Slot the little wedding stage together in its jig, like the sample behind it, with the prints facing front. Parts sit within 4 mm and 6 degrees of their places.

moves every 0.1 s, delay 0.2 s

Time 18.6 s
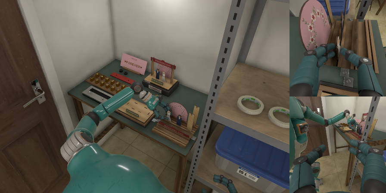C542 R566713354434510575575498566060t500461645i512538646m488538646e556755278 L531731464572563471455511411012t500515645i512486647m488486646e428719447

Lt500495500i500506500m500505500
Lt500495500i500506500m500505500
Lt500496500i500506500m500505500
L500495500t500499500i500502499m500501500
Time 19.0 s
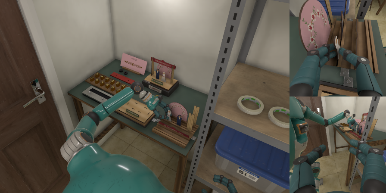C542 R566713354434510575575498566060t500461645i512538646m488538646e556755278 L531731464572563471455511411001t500510646i512491647m488491647e428719447

L500487500t500488494i500511495m500509496
L493482503t500476485i500519489m500518490
L479483508t500469478i500525485m500524486
L466488513500501501500t500470480
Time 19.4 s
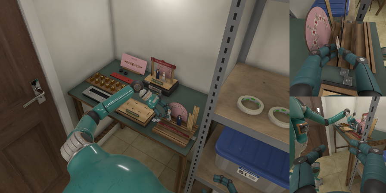C542 R566713354434510575575498566060t500461645i512538646m488538646e556755278 L530726465572563471455511411000t500508645i512494647m488493646e428717448

L456493517499502501500
L451496519
L450498520499501501500
L453498519499501501500
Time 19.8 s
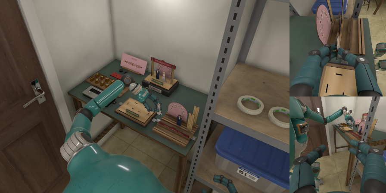C542 R566713354434510575575498566060t500461645i512538646m488538646e556755278 L512722472571564470454510412000t500507644i512494646m488493646e416714447

L459497516499502501500
L468499513
L478502509
L488505505
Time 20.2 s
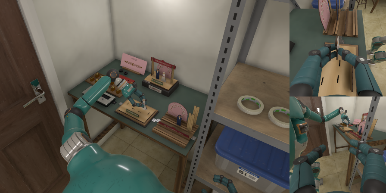C542 R566713354434510575575498566060t500461645i512538646m488538646e556755278 L493721479570564468452508413000t500507644i512494646m488493646e407710445

L495506502
L499505500
L501504500
hold
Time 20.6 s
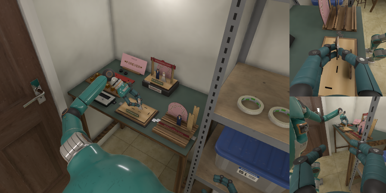C542 R566713354434510575575498566060t500461645i512538646m488538646e556755278 L490723480570564468452508413000t500507644i512494646m488493646e405711445

hold
hold
L500501500
hold
L500502499499499500500
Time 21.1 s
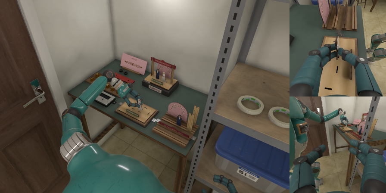C542 R566713354434510575575498566060t500461645i512538646m488538646e556755278 L490724480569564468452508413000t500507644i512494646m488493646e405711444

L500503499499498500500
L500503499500498499500
L500503499
L500503500500499500500
